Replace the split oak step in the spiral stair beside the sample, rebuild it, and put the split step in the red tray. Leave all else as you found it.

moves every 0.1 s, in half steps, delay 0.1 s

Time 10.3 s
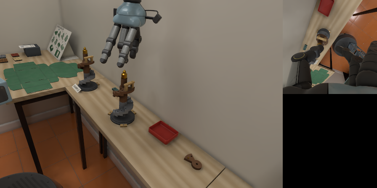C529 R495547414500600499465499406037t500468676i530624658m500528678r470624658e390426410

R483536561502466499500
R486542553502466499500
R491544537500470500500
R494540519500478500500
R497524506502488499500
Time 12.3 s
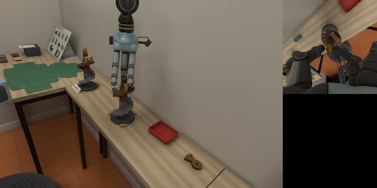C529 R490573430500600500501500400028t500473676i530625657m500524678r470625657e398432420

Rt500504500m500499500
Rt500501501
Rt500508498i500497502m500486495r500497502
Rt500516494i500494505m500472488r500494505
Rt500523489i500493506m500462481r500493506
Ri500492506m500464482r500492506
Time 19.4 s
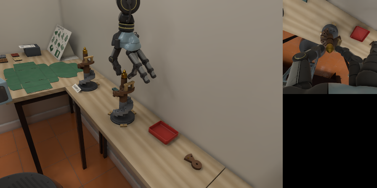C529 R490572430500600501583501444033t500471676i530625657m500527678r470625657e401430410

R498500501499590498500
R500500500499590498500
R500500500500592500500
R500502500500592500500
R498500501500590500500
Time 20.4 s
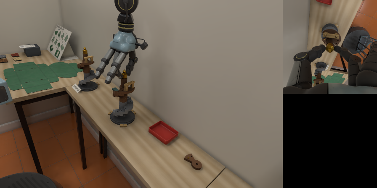C529 R490572430500600500436500423025t500475676i530625657m500523678r470625657e396435427

Rt500502500m500499500
Rt500509497i500497503m500486495r500497503
R500500500500500500500t500518493i500493506m500473488r500493506
Rt500525489i500493506m500463481r500493506
R502500499500492500500t500520492i500492506m500470486r500492506
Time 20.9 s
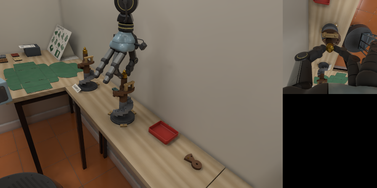C529 R489572430500600500434500425020t500477676i530621660m500520678r470621660e395435428

R502498499500478500500t500518493i500492506m500473488r500492506
R502498499500454500500t500515494i500492506m500476490r500492506
R502498499500426500500t500514495i500492505m500478491r500492505
R502498499500410500500t500512496i500492505m500481493r500492505
R502498499502406499500t500511496i500492505m500482493r500492505
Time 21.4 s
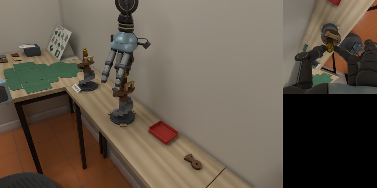C529 R489572430499600500471499404019t500477675i530609669m500520678r470609669e397434424

R503498501502406499500i500492505r500492505
R503498501500408500500i500492504m500483493r500492504
R503498501500408500500t500510497m500483494
R503498501502408499500
R504498503502408499500i500496502r500496502
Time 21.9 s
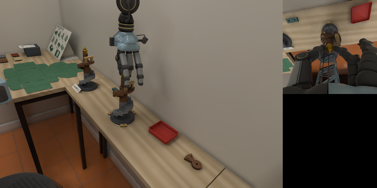C529 R489572429500600499555500416020t500477676i530598675m500520678r470598675e400431415

R502498504502408499500
R502498504500408500500i500497501m500484494r500497501
R502498504500408500500
R502498504501406502500
R500498504501406502500
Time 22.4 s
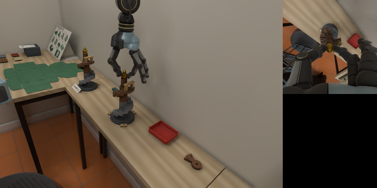C529 R490572429500600499599500488020t500477676i530594676m500520678r470594676e402430408

R500498504500408500500
R500498504502408499500
R500498504501408502500
R499498503501410502500
R497498504500410500500
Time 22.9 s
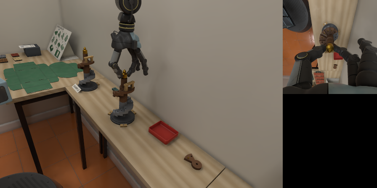C529 R490572430499600500574501568020t500476676i530594676m500520678r470594676e405429401

R497498504500410500500
R497498504500412500500
R498498501500412500500
R498498501500412500500
R498498501501412502500
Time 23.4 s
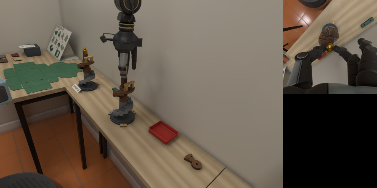C529 R490572430500600500499500600020t500476676i530594676m500520678r470594676e406429396

R497498499501412502500
R497498499500412500500
R497498499500412500500
R499498498498412501500
R499498498498410501500
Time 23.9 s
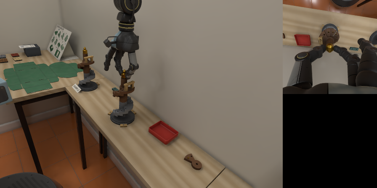C529 R490572430500600500425500566020t500477676i530594676m500520678r470594676e409429390

R498498496500414500500
R500498496500424500500
R500498496500442500500t500506498m500491497
R501498497500466500500t500501500m500499500
Rt500499500m500501500
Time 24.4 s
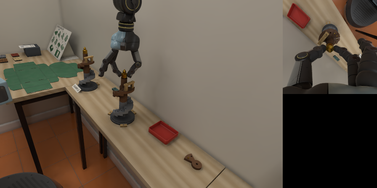C529 R489572430500600500400500504021t500477676i530594676m500521679r470594676e411430384

R501498497500510500500t500499500
R499500498500536500500t500499500
R500500500500566500500t500498500m500500499
R500500500500584500500t500495499m500503499
R500500500500592500500i500514493m500506499r500514493
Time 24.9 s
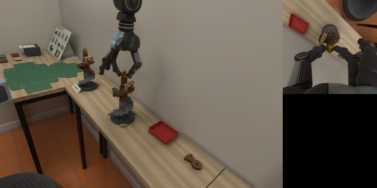C529 R490572430500600500406500535025t500475676i530594676m500523679r470594676e410429386

R500500500500592500500t500497500i500517491r500517491
R501498502500590500500i500521488m500502500r500521488
R500498500499590498500i500518488r500518488
R500500500499588498500i500513490r500513490
R498500501500588500500i500508493r500508493
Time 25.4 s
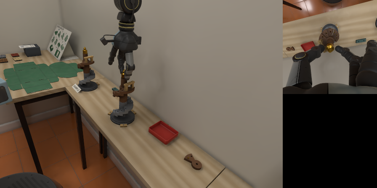C529 R490572430500600500466500594033t500471676i530618662m500528678r470618662e408429392

R500500500500588500500
R500500500500588500500
R500500500500586500500
R500500500500588500500i500501499
R500500500500590500500
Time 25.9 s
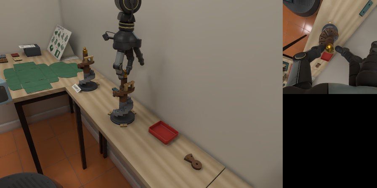C529 R490572430500600500546500589033t500471676i530624657m500527678r470624657e406429398

R498500501500590500500
R500500500500590500500
R500500500500590500500
R500500500500592500500
R500500500500592500500
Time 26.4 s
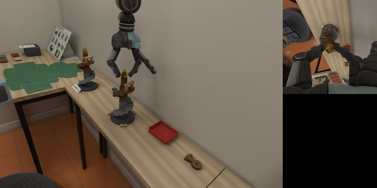C529 R490572430499600500595500531033t500471676i530625657m500527678r470624657e403429404

R500500500499592498500
R497500499500590500500
R497500499500590500500
R500500500500592500500
R500500500498592501500
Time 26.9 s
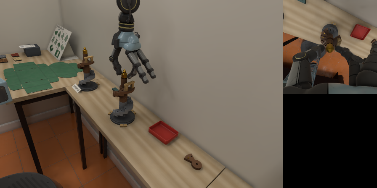C529 R490572430500600500580500440033t500471676i530625657m500527678r470624657e401430410

R500500500498590501500
R500500500500590500500
R500500500500592500500
R500500500500592500500
R498500501497590499500
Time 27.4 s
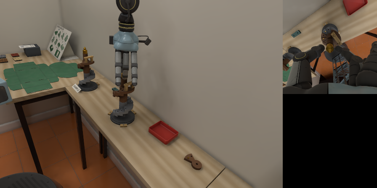C529 R490572430500600500506500400033t500471676i530625657m500527678r470624657e399432418

R497500499498590501500t500503500m500497500
R498502501500588500500t500506500m500495500
R502502499500574500500
R500500500500540500500t500506500m500495500
Rt500501500m500495500
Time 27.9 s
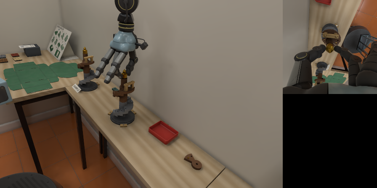C529 R490572430500600500438500421025t500475676i530625657m500523678r470624657e396435427

Rm500499500
Rt500504498i500499501m500495498r500499501
Rt500509497i500494505m500491496r500493506
Rt500512496i500493506m500486495
Ri500492506r500492506
R501500497i500492506r500492506
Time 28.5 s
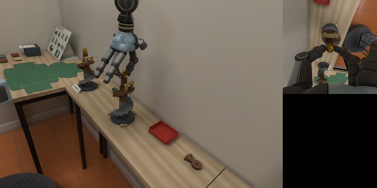C529 R490572430500600500434500424020t500477676i530621660m500521678r470620661e396435428

Ri500492506r500492506
Ri500492505r500492505
Ri500492505r500492505
Ri500492505r500492505
R500500500500488500500i500492505r500492505
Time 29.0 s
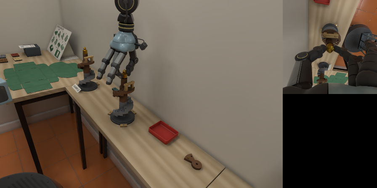C529 R490572430500600500435500424020t500477676i530609669m500521677r470608670e396435428

R500500500500472500500i500492505r500492505
R501500497500446500500i500491504r500494503
R501500497499420498500
R502500499499408498500
R502500499500406500500i500498501r500498500
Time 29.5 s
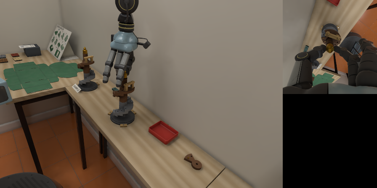C529 R490572430500600500468500405020t500477676i530596675m500521677r470598675e397433423

R502500499500408500500
R502500499500408500500r500498501
R502500499500408500500
R503500501500408500500
R503500501500408500500
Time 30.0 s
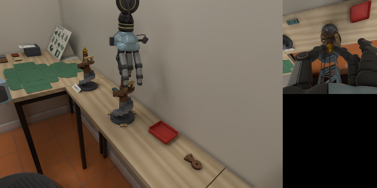C529 R490572430500600499552499415020t500477676i530594676m500521678r470596676e399431415

R503498501501408502500
R503498501501408502500
R503500501502408499500
R501498502502408499500
R501498502500408500500
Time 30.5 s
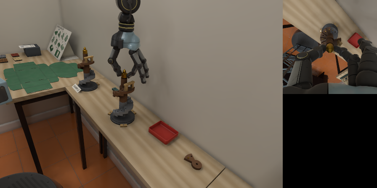C529 R490572429500600500599500484020t500477676i530594676m500520678r470595676e402430407

R501500502500408500500
R501498502500408500500
R501498502501408502500
R501498502501410502500
R501498502500412500500
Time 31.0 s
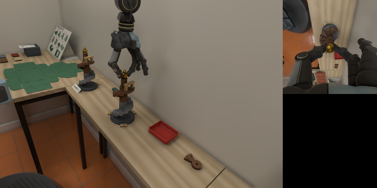C529 R490572430500600500576500565020t500477676i530594676m500521678r470595676e404429401

R501498502500412500500
R501498502500412500500
R500500500500412500500
R500498500500412500500
R500498500498412501500
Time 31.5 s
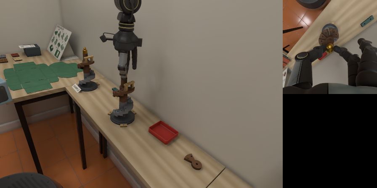C529 R490572430500600500502500600020t500477676i530594676m500521678r470595676e406429395

R500500500498412501500
R500498500500412500500
R499498498500412500500
R499500498500410500500
R499500498498410501500e509506470
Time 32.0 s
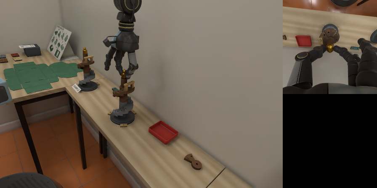C529 R490572430500600500433500574020t500478676i530594676m500521678r470595676e409429389

R499498498498418501500
R501498497500428500500t500509497m500487496
R501500497500450500500t500504499m500494498
R501500497500472500500t500499500m500499500
R501500497500496500500m500501500
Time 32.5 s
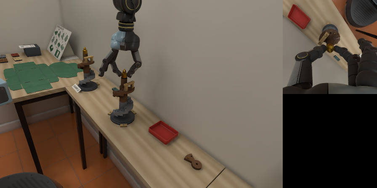C529 R490572430500600500400500505020t500478676i530594676m500521678r470595676e411430383

R499500498500516500500t500499500
R499500498500544500500t500499500
R500500500500574500500t500498500m500501500
R501500502500590500500t500494500i500506497m500504500r500505497
R501500502500592500500t500495500i500518491m500505500r500517491
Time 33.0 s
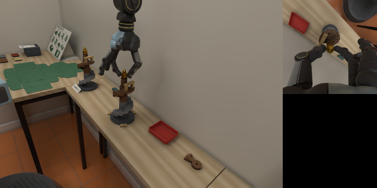C529 R490572430500600500405500532025t500476676i530594676m500524678r470595676e410430385

R500500500500592500500i500520489r500523486
R498498501499590498500i500519488m500501500
R498498501499588498500i500512491r500512491
R500500500502588499500i500510492r500509493
R500500500502588499500i500506494
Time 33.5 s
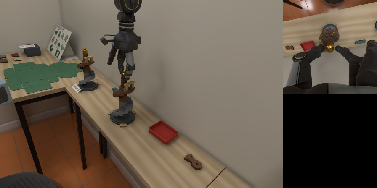C529 R490572430500600500462500593034t500471676i530618663m500528678r470618663e407429392

R500500500500588500500i500504496r500504496
R498500501500588500500r500502498
R500500500500588500500i500505496
R500500500500588500500i500505496
R500500500500586500500
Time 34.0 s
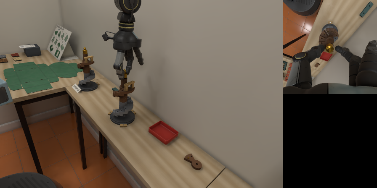C529 R490572430500600500544500590033t500471676i530620661m500527678r470624657e405429397

R500500500500586500500
R500500500500588500500
R500500500500590500500
R500500500500592500500
R500500500500592500500
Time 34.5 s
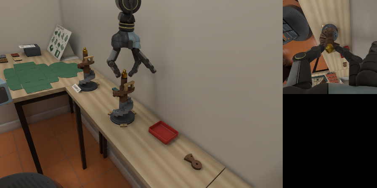C529 R490572430500600500596500528033t500471676i530625657m500527678r470625657e403430403

R498500501500592500500
R498500501500590500500
R499500498500590500500
R499500498500592500500
R500500500497592499500
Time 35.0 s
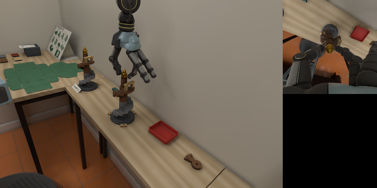C529 R490572430500600500583501444033t500471676i530625657m500527678r470625657e401430409

R498500501497590499500
R498500501500590500500
R500500500500592500500
R500500500500592500500
R500502500500590500500
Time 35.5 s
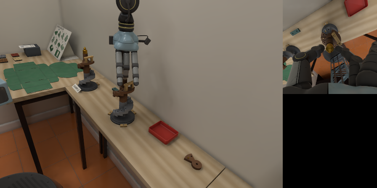C529 R490572429500600500511500401033t500471676i530625657m500527678r470625657e398432417

R500500500500590500500t500504500m500496500
R500500500498588501500t500506500m500494500
R500500500498568501500
R500502500500532500500t500506500m500494500
Rt500506500m500494500
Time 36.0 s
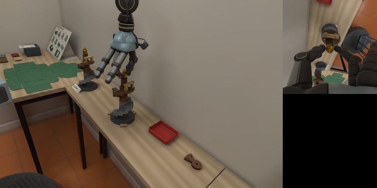C529 R490572430500600500437500423024t500475676i530625657m500523678r470625657e396435426

Rt500503499i500499501m500496499
R500500500t500506497i500497503m500491496r500495504
R500500500499492498500t500509496i500493506m500486494r500493506
R500500500499478498500t500510496i500491507m500485494r500493506
R500498500500454500500t500511496i500492507m500485494r500492506
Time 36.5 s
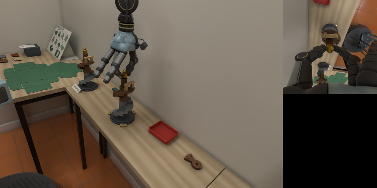C529 R490572430500600500436500423020t500477676i530622659m500521678r470621660e396435426

R500498500500426500500i500492506r500492506
R501498497500410500500t500510497i500492505r500492506
R501498497500408500500i500492505r500492505
R500498500500408500500i500492505m500485495r500492505
R500498500500408500500i500492505r500492505
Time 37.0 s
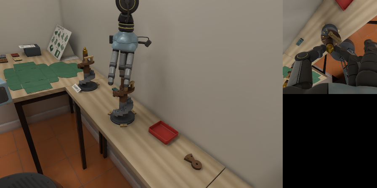C529 R490572430500600499497499400020t500477676i530609669m500520678r470610668e398432419

R502498499500408500500i500492505r500492505
R502498499500408500500
R500498500500408500500
R500498500500408500500
R502498499501410502500
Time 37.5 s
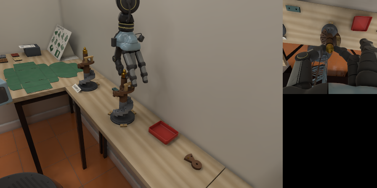C529 R490572430500600499575499434020t500477676i530600675m500520678r470600675e400431411

R502498499501410502500
R501498502500408500500
R501498502500408500500
R500498500500408500500
R500498500500408500500
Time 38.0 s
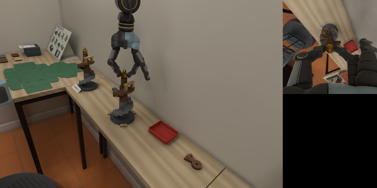C529 R490572430500600499599500514020t500477676i530599675m500520678r470599675e403430404

R500498500500408500500
R503498501500410500500
R501498502501412502500
R500498500498412501500
R502498499498412501500
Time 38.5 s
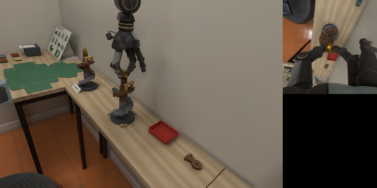C529 R490572430500600500554500584020t500477676i530599675m500520678r470599675e405429398

R500498500500412500500
R502498499500412500500
R502498499500412500500
R502498499498412501500
R502498499498412501500
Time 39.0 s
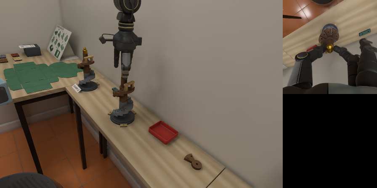C529 R490572430500600500474500596020t500477676i530599675m500520678r470599675e407429393

R502498499500412500500
R501498497500412500500
R501498497498410501500
R502498499498414501500
R501498497500424500500
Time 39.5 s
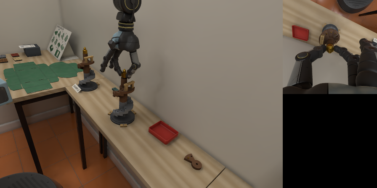C529 R490572430500600500415500552020t500478676i530599675m500521678r470599675e409430387

R501498497500442500500t500505498m500491497
R501498497500466500500t500501500m500499500
Rt500499500m500501500
R499498498500510500500
R500500500500534500500t500498500
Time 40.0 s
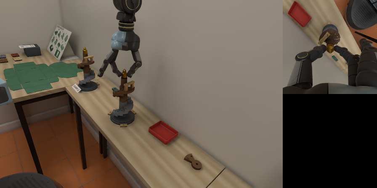C529 R490572430500600500400500501022t500477676i530599675m500523679r470599675e411430383

R500500500500564500500m500500499
R498500501500586500500t500495500m500503500
R499498503500592500500t500495500i500512492m500505499r500512493
R501498502500590500500i500519488r500515491
R500500500499588498500i500519487m500502500r500515491
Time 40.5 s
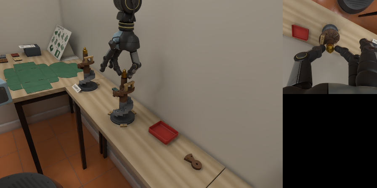C529 R490572430500600500418500558029t500473676i530601674m500526679r470601674e409430388

R500500500499588498500i500514490r500510492
R498500501500588500500m500499500r500506495
R500500500502586499500r500505495
R500500500502586499500i500505496
R500498500500588500500i500505496r500507495
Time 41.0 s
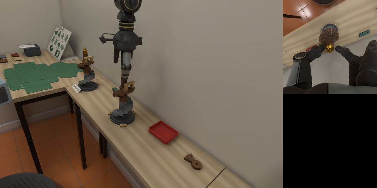C529 R490572430500600500488500599033t500471676i530620661m500528678r470614666e406429394

R500500500500588500500r500505496
R500500500500588500500r500505496
R498500501500588500500r500507494
R498500501500588500500i500502498
R500500500500588500500
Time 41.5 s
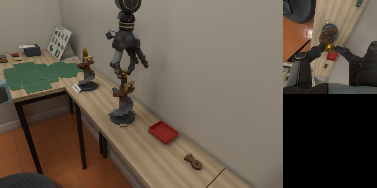C529 R490571430500600500566500575033t500471676i530623659m500528678r470621660e404429399

R500500500500590500500
R500500500500590500500i500503497
R500500500499590498500
R499498498499592498500
R498498501500592500500
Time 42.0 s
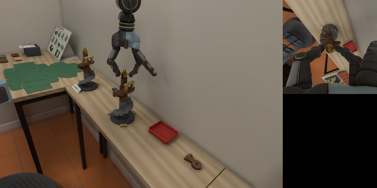C529 R490572430500600500600500500033t500471676i530623659m500528678r470625657e402430405

R498500501500590500500
R500500500500590500500
R500500500500592500500
R500500500500592500500
R500500500499590498500
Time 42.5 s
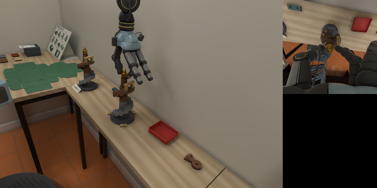C529 R490571430500600500565500424033t500471676i530622659m500528678r470625657e400431412

R499500498499590498500
R499500498500592500500
R500500500500592500500
R500500500500590500500t500503500i500502498m500498500
R498500501500588500500t500506500m500495500
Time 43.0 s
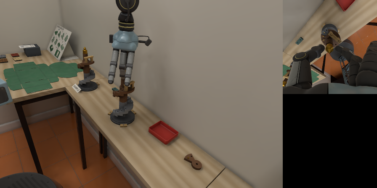C529 R490571429500600500483500401033t500471676i530622659m500528678r470625657e397433420

R500500500500580500500m500495500
R500500500498548501500t500506500m500495500
R500500500t500501500m500495500
Rt500501499m500495500
Rt500504499m500497499
